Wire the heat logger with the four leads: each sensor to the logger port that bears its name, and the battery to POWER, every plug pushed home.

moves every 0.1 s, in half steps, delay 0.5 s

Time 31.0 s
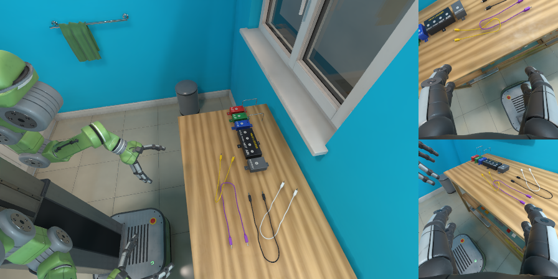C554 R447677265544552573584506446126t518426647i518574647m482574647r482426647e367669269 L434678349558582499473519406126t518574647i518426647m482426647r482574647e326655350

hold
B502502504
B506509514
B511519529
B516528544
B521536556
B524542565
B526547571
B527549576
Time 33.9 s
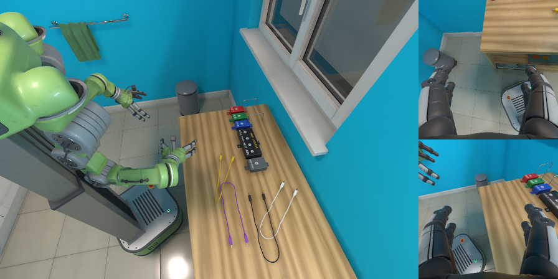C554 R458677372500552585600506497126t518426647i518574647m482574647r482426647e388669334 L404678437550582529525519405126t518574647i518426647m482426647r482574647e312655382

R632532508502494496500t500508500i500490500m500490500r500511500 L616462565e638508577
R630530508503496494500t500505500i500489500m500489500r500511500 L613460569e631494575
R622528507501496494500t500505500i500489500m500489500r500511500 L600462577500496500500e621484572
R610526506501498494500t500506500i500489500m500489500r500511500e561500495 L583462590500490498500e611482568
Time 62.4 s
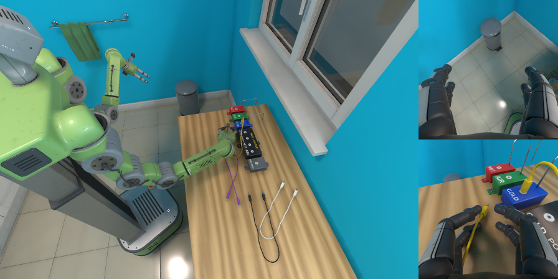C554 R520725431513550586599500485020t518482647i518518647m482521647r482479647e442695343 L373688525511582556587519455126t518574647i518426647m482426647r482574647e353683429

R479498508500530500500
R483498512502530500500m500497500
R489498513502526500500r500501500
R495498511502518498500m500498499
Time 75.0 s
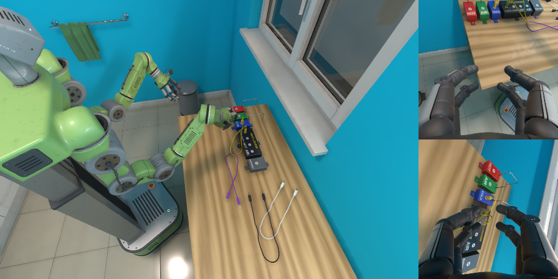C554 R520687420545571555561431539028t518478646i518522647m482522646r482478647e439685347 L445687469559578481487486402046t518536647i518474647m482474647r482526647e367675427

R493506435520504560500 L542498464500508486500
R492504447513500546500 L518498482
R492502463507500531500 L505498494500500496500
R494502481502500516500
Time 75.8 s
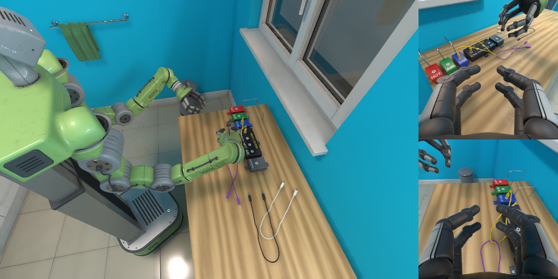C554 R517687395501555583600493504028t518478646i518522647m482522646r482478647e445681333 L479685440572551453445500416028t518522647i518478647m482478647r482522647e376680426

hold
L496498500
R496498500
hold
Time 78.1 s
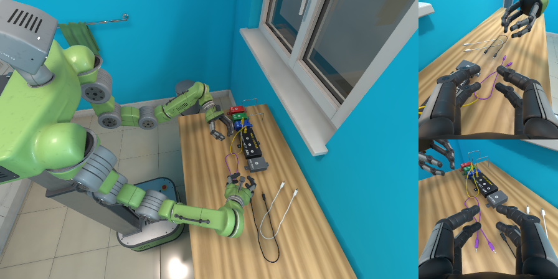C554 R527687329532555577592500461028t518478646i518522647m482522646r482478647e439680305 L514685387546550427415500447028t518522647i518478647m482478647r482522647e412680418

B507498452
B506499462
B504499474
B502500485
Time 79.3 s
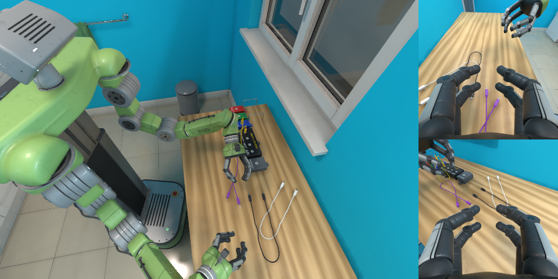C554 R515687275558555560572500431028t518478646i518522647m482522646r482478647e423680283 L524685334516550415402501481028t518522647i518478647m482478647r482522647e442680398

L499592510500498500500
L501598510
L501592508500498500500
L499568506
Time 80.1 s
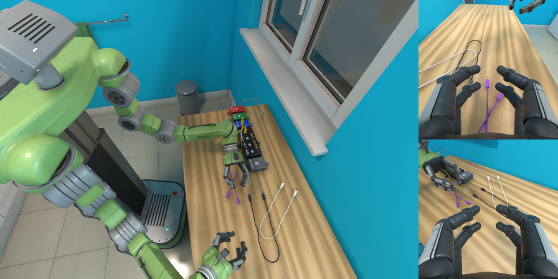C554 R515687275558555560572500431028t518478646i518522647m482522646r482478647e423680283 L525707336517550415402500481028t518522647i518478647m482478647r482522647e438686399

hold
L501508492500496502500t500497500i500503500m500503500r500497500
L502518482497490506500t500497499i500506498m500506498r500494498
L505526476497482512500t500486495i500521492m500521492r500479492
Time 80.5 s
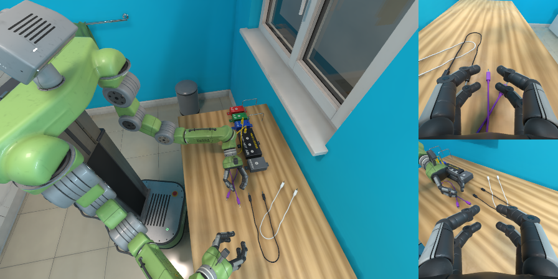C554 R515687275558555560572500431028t518478646i518522647m482522646r482478647e423680283 L525715337517550415402500480028t518522647i518478647m482478647r482522647e437688400

L505530474496478514500t500499500i500502500m500502500r500498500
L505532476497482510500t500490497i500514495m500514495r500486495
L502530484497488506500t500504503i500492504m500492504r500508504
L501520492
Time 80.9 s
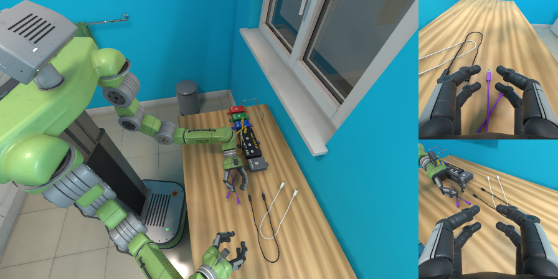C554 R515687275558555560572500431028t518478646i518522647m482522646r482478647e423680283 L525716336518550416402499478025t518521647i518479647m482479647r482521647e437688399

L500514498
L500504500
Lt500501500i500498500m500498500r500502500
Lt500497500i500503500m500502500r500497500
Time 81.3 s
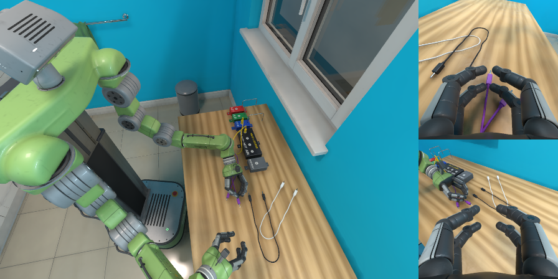C554 R515687275558555560572500431028t518478646i518522647m482522646r482478647e423680283 L527722331525550417406491467008t518514645i518490644m482490644r482510644e435690398

Lt500494500i500505500m500505500r500495500
Li500505500r500495500
Lt500494500i500505500m500505500r500495500
Lt500494500i500505500m500505500r500495500
Lt500494500i500505500m500505500r500494500
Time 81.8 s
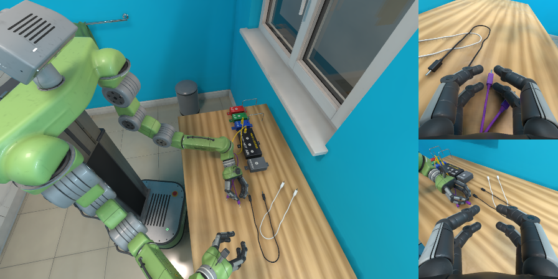C554 R515687275558555560572500431028t518478646i518522647m482522646r482478647e423680283 L527725330526550417407490465018t518517647i518483647m482484646r482517647e435691397

Lt500496500i500506500m500500499r500500499
Lt500497499i500505498m500505498r500494498
Lt500494496i500510495m500511495r500489495
Lt500496498i500505497m500507498r500493498
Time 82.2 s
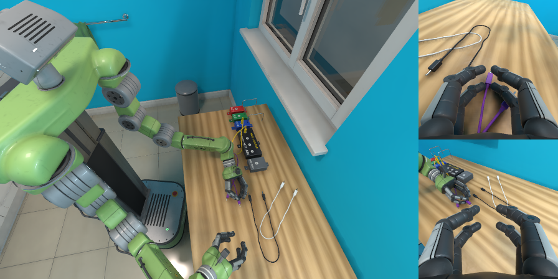C554 R515687275558555560572500431028t518478646i518522647m482522646r482478647e423680283 L527725330526550417407490465008t518511647i518488647m482488647r482513647e435691397

Lt500491496i500512495m500513495r500487495
Lt500490496i500513494m500515494r500485494
Lt500490495i500514493m500516493r500484493
Lt500489495i500516492m500517492r500483492
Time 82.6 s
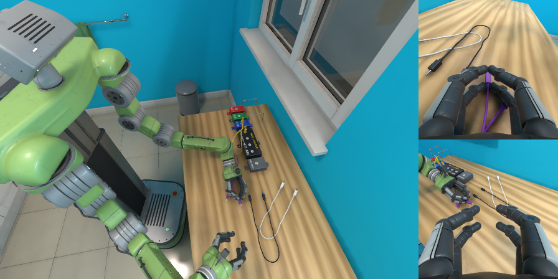C554 R515687275558555560572500431028t518478646i518522647m482522646r482478647e423680283 L527725330526550417407490465000t518506647i518493647m482490646r482510647e435691397

Lt500489494i500517491m500518491r500482491
L498492502t500488494i500518491m500519491r500481490
L498470502t500487493i500519490m500520490r500480489
L495442508502500496500t500486493i500521489m500521489r500478489
L485416531510504481500t500485492i500522488m500523488r500477488
L478402558518510464500i500523487m500524487r500476486
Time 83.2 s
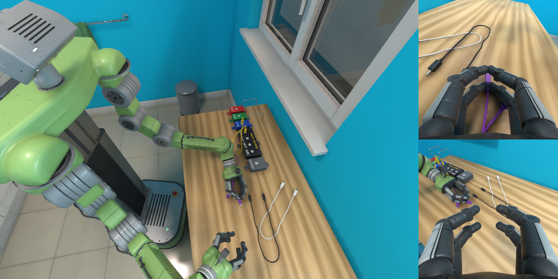C554 R515687275558555560572500431028t518478646i518522647m482522646r482478647e423680283 L527725330526550417407490465000t518504646i518493646m482492647r482508647e435691397

L486408587527514453500t500484491i500524487m500525486r500475486
L503426605534516447500t500483490i500525485m500526485r500474484
L511448620538518448500t500482490i500526485m500527484r500473484
L510466628539520452500t500482489i500527484m500528483r500472483
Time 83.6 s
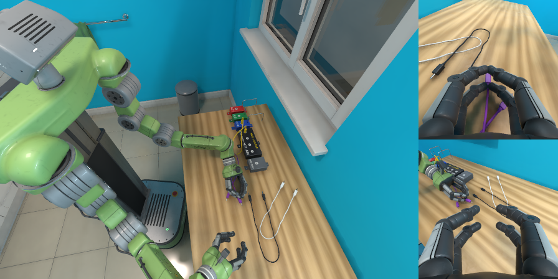C554 R515687275558555560572500431028t518478646i518522647m482522646r482478647e423680283 L527719330527550418407491464000t518504646i518494646m482492646r482508647e434690398

L504478633541520456500t500481489i500528483m500529482r500471482
L499484635543522456500t500480488i500529482m500530481r500470481
L495490634545522461500t500479488i500530481m500531481r500468480
L493494634546524463500t500479487i500531480m500532479r500467479
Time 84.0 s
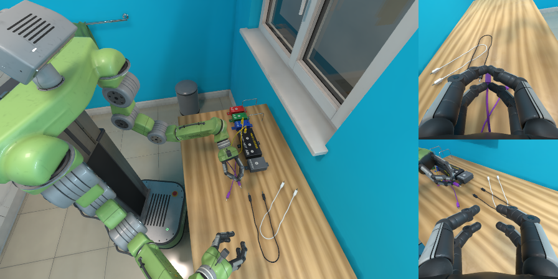C554 R515687275558555561572500431028t518478646i518522647m482522646r482478647e423680283 L524701346536555425407526474000t518504646i518494646m482492646r482507647e428688401

L489496634548524465500t500478486i500532479m500534478r500466478
Re502498500 L487500635552526467500t500477486i500533478m500535477r500466477e506508523
L485500635556528470500t500477485i500534477m500535476r500465476
L483500633557528472500t500476484i500535475m500536475r500464474
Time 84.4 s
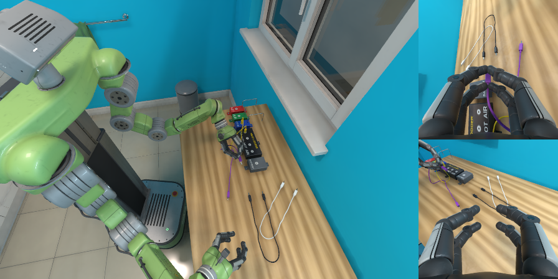C554 R515687275558555561572500431028t518478646i518522647m482522646r482478647e423680283 L526696373546562436419559499000t518503646i518494646m482492646r482507647e426687405

L484498629561530474500t500475484i500536475m500537474r500463474
L482500625565532479500t500475483i500537473m500538473r500462472
L485500615566534483500t500474482i500538472m500539471r500461471
L491502604566534487500t500473482i500539472m500540471r500460470
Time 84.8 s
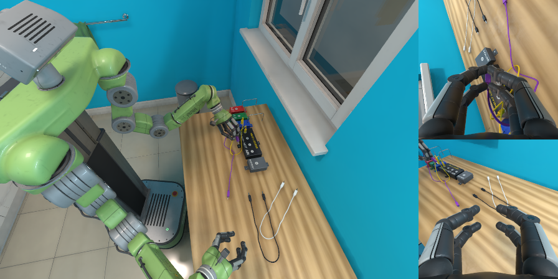C554 R515687275558555560572500431028t518478646i518522647m482522646r482478647e423679283 L524695401552569450439571534000t518503646i518494646m482492646r482507647e426688410

L511504598565534493500t500473481i500539470m500541469r500459469
L534512594565534497500t500472480i500540469m500541468r500458467
L555532584554528500500i500541468m500542467r500458466
L565550565542520501500t500471480m500543467r500457466
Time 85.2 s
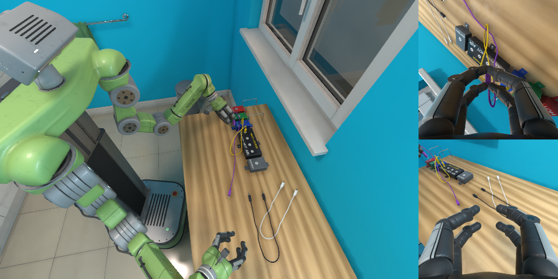C554 R515687275558555560572500431028t518478646i518522647m482522646r482478647e423679283 L520695428557576469462558573000t518503646i518494646m482492646r482507647e428688415

L554550540526512501500
L534536518
L513518505
hold
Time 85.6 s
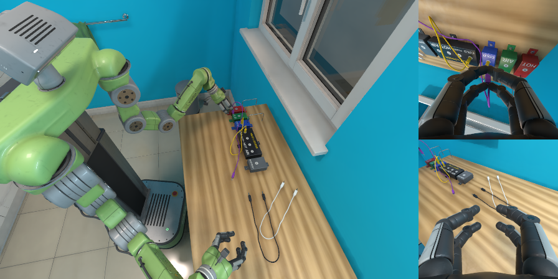C554 R515687275558555560572500431028t518478646i518522647m482522646r482478647e423679283 L521696447557582488483525595000t518503645i518494646m482492646r482507647e433689421

hold
L500500500
L500502500
L500508500501500508500
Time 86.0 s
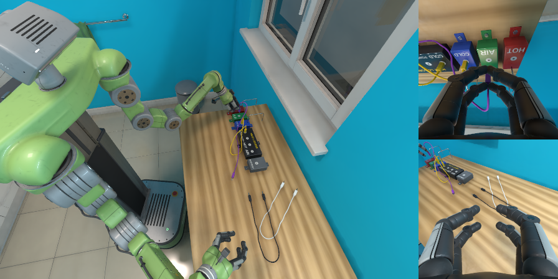C554 R515687275558555560572500431028t518478646i518522647m482522646r482478647e423679283 L533706460555584501497501600000t518503645i518494646m482492646r482507647e440690423

L498514498500500516500
L500516498
L498516500
L498510502
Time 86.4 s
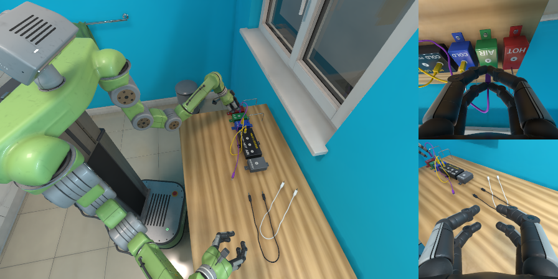C554 R515687275558555560572500431028t518478646i518522647m482522646r482478647e423679283 L533707460555584502496500600000t518503645i518494646m482492646r482507647e440690423

L498504502
L498502500
L498502498
L498504498
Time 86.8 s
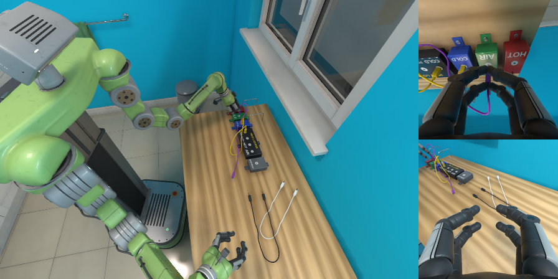C554 R515687275558555560572500431028t518478646i518522647m482522646r482478647e423679283 L533710459549587502496500600000t518503645i518494646m482492646r482507647e442689424

L498506500
L498506500500500502500
L498510500
L500506500500500500500
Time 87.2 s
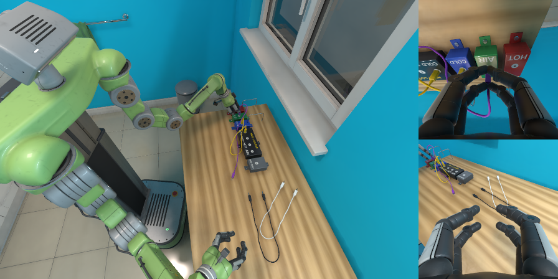C554 R515687275558555560572500431028t518478646i518522647m482522646r482478647e423679283 L533712460549587502496500600000t518503645i518494646m482492646r482507647e442689424

hold
hold
L498510500
L498520500
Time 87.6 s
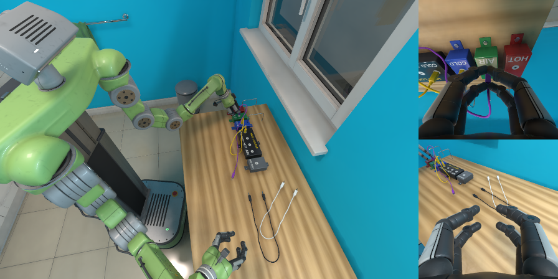C554 R515687275558555560572500431028t518478646i518522647m482522646r482478647e423679283 L533713459549587502496500600000t518503645i518494646m482492646r482507647e442689423

L498524500
L498528500
L500524500
Li500541467
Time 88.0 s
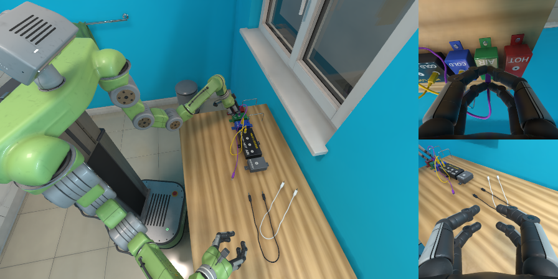C554 R515687275558555560572500431028t518478646i518522647m482522646r482478647e423679283 L533713460549587502496500600000t518503645i518494646m482492646r482507647e442690423

hold
hold
L500508500
L500498500
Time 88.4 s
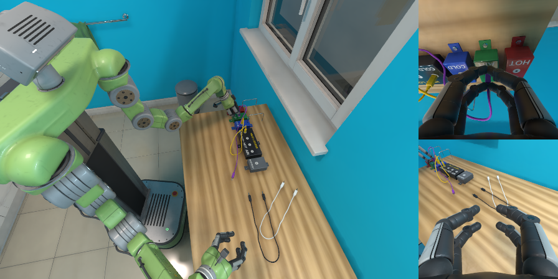C554 R515687275558555560572500431028t518478646i518522647m482522646r482478647e423679283 L533716459550587502496500600000t518503645i518494646m482492646r482507647e441691423

L500496500
hold
L498496500
hold
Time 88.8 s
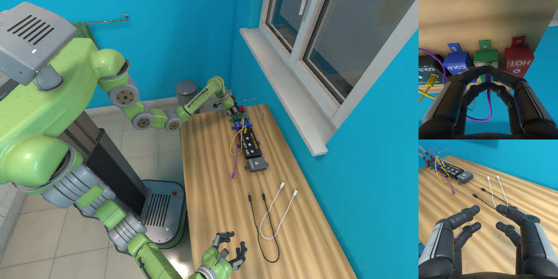C554 R515687275558555560572500431028t518478646i518522647m482522646r482478647e423679283 L533716459550587502496500600000t518503645i518494646m482492646r482507647e441691423

Lt500472480i500541468m500542467r500458466
Lt500481487i500531479m500532478r500468478
Lt500500497i500508494m500510493r500490493
Lt500513501i500491500m500492499r500508499
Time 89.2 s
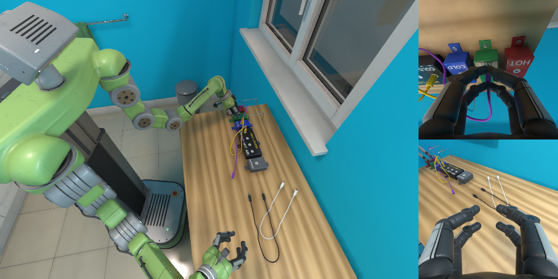C554 R515687275558555560572500431028t518478646i518522647m482522646r482478647e423679283 L533715459548587502496500600000t518503645i518494646m482492646r482507647e441690423

Lt500513501i500488501m500489500r500511500
Lt500510502m500488501r500512501
Lm500493501r500507501
Li500497501m500498501r500502501
L494498499t500504500i500496500m500498500r500502500
L478484500t500505500i500495500m500497500r500503500
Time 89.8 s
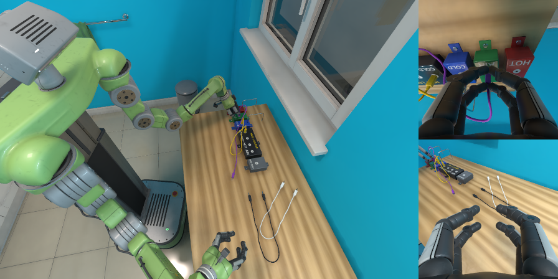C554 R515687275558555560572500431028t518478646i518522647m482522646r482478647e423679283 L533716459548588502496500600000t518508645i518494644m482491645r482508645e441690423

L458464499i500496500
L440432497495494493500
L437408491487486489500
L452412461476478481500
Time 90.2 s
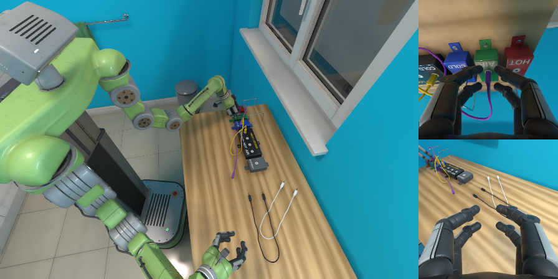C554 R515687275558555560572500431028t518478646i518522647m482522646r482478647e423679283 L533715459549587502496500600018t518517647i518483646m482481646r482519647e441690423

L478434427464470478500
L511470401450464480500
L534498389441464488500
L535516385438466497500
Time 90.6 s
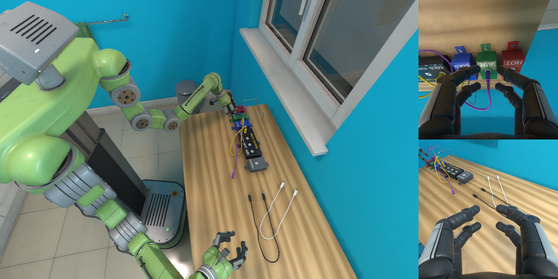C554 R515687275558555560572500431028t518478646i518522647m482522646r482478647e423679283 L526708459550587502495501600028t518522647i518478646m482478646r482522647e437690422

L522518388435470507500
L512516393436472517500
L503516398437476527500
L493514401438480535500
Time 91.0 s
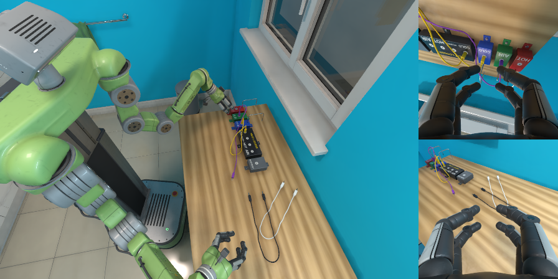C554 R515687275558555560572500431028t518478646i518522647m482522646r482478647e423679283 L522694446562578495476526594028t518522647i518478646m482478646r482522647e429690417

L484514404441484540500
L480514409445486544500
L481516415446490548500
L488516422450492553500
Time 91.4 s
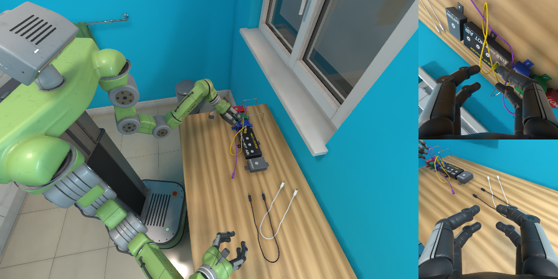C554 R515687275558555560572500431028t518478646i518522647m482522646r482478647e423679283 L528697423563574476455560566028t518522647i518478646m482478646r482522647e427691412

L498518427454494557500
L504524428455496560500
L508530430457498558500
L507540432462500556500
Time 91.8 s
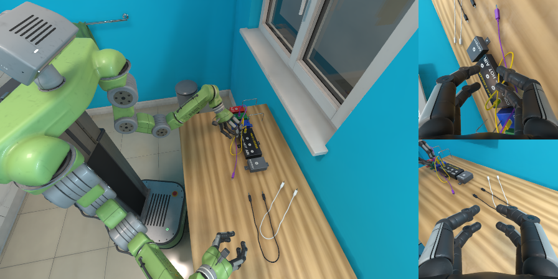C554 R515687275558555560572500431028t518478646i518522647m482522646r482478647e423679283 L525701402548574453431565532028t518522647i518478646m482478646r482522647e429687410

L505546438466502553500
L501540452475502542500
L499528468485502527500
L498514482493500511500
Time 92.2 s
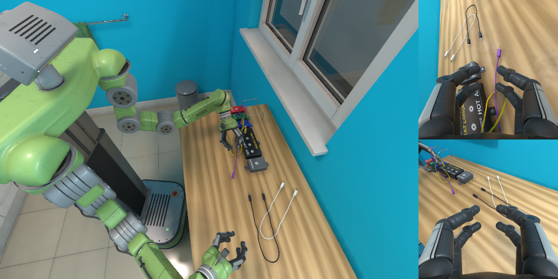C554 R515687275558555560572500431028t518478646i518522647m482522646r482478647e423679283 L524705386523568430409540509028t518522647i518478646m482478646r482522647e437681411

L497504494
hold
L498500502500500500500
hold
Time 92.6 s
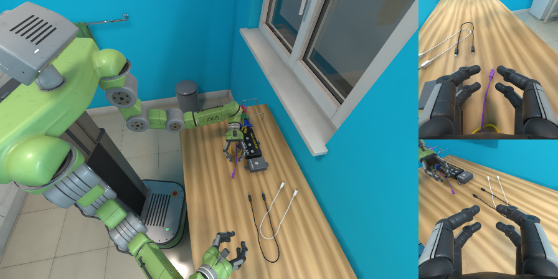C554 R515687275558555560572500431028t518478646i518522647m482522646r482478647e423679283 L525713373499553415400505504028t518522647i518478646m482478646r482522647e449678412

hold
hold
hold
L497508492
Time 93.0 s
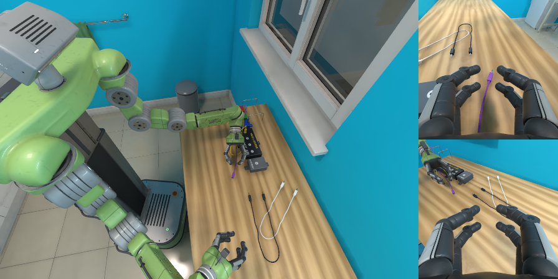C554 R515687275558555560572500431028t518478646i518522647m482522646r482478647e423679283 L525715370497550413400500504028t518522647i518478646m482478646r482522647e451678411

L498518482
L497528475500498500500
L497532474
L494534477
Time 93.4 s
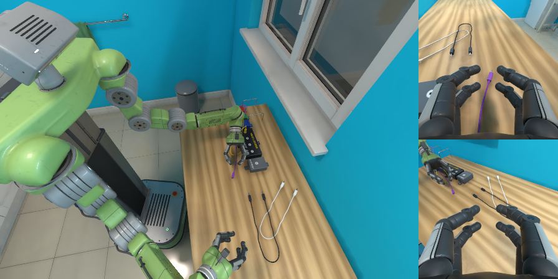C554 R515687275558555560572500431028t518478646i518522647m482522646r482478647e423679283 L525715371496550413400500504028t518522647i518478646m482478646r482522647e451678411

L496530483t500497500i500502500m500502500r500497500
L495520489t500496499i500504499m500504499r500495499
L497512494t500486495i500519493m500519493r500480493
L498506498t500497500i500503500m500503500r500498500
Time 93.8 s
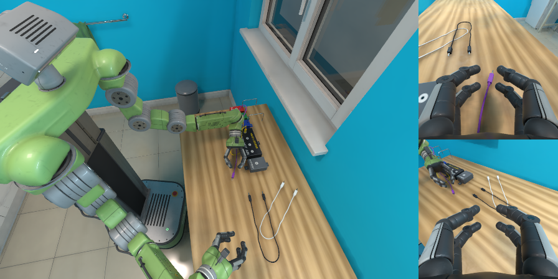C554 R515687275558555560572500431028t518478646i518522647m482522646r482478647e423679283 L525720367497550413400500503028t518522647i518478646m482478646r482522647e451679410

Lt500492498i500511497m500511497r500488496e496518500
Lt500505502i500493503m500493503r500508503
Lt500504502m500494503r500508503e496512502
Li500493503m500492503
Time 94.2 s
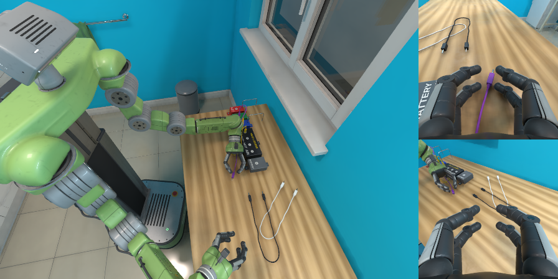C554 R515687275558555560572500431028t518478646i518522647m482522646r482478647e423679283 L524725363497550413400500503024t518520646i518480646m482479646r482520646e450681409

Lm500494502r500507502
Lr500505502
Lm500496501
Lt500497500i500503500m500501501r500500501
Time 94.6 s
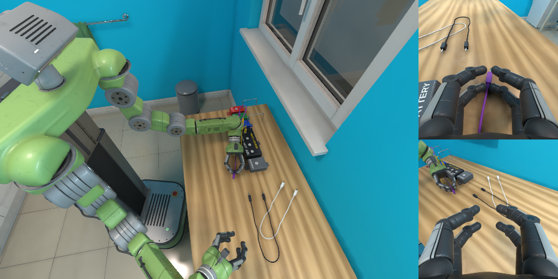C554 R515687275558555560572500431028t518478646i518522647m482522646r482478647e423679283 L524726363497550413400500503010t518514645i518488645m482488645r482512644e450683408

Lt500494500i500505500m500505500r500495500
Lt500494500i500505500m500506500r500494500
Lt500494500i500505500m500507499r500493499
Lt500494500i500505500m500507499r500493499
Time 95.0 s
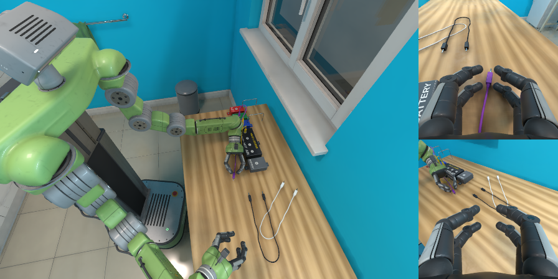C554 R515687275558555560572500431028t518478646i518522647m482522646r482478647e423679283 L525725363497550413400500503019t518517647i518483647m482482647r482518647e450683408

Lt500494500i500505500m500506500r500493500
Lt500495500i500505500m500505500r500494500
Li500505500m500505500r500493500
Lt500498499i500502499m500502499r500496498
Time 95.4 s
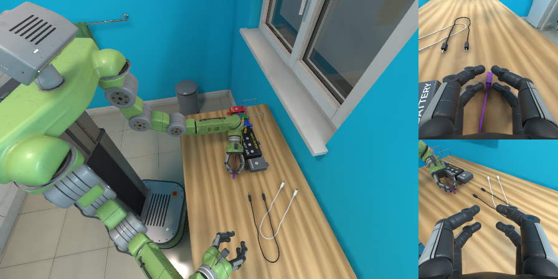C554 R515687275558555560572500431028t518478646i518522647m482522646r482478647e423679283 L524725363497550413400500503008t518511647i518487647m482485647r482515647e450683408

Lt500496497i500506497m500506497r500492496
Lt500484491i500522488m500522488r500476487
Lt500474484i500536476m500536476r500462475
Lt500468478i500543466m500543467r500455466
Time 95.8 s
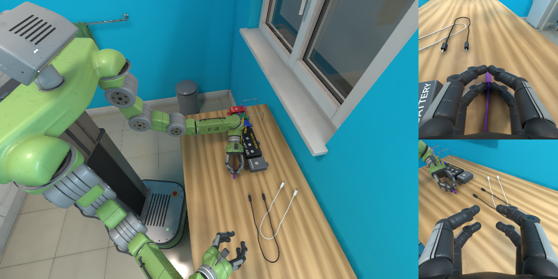C554 R515687275558555560572500431028t518478646i518522647m482522646r482478647e423679283 L524725363497550413400500503000t518505647i518492647m482491647r482511648e450683408

Li500543466m500543466
Lr500456466
L498500502
L498496502
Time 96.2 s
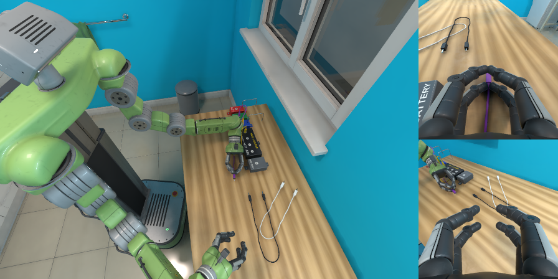C554 R515687275558555560572500431028t518478646i518522647m482522646r482478647e423679283 L524725363497550413400500503000t518504646i518493646m482493646r482509647e450683408

hold
L498492500
L498470502500500498500
L500446504503500492500
L501434506515502471500
L501434510526504448500
L503442512535508437500
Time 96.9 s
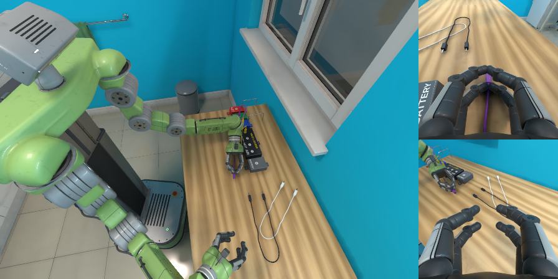C554 R515687275558555560572500431028t518478646i518522647m482522646r482478647e423679283 L524725363497550413400500503000t518502646i518493646m482493646r482509647e450683408

L505452513539510438500
L509460513543514442500
L510466515544516444500
L512474517550518449500
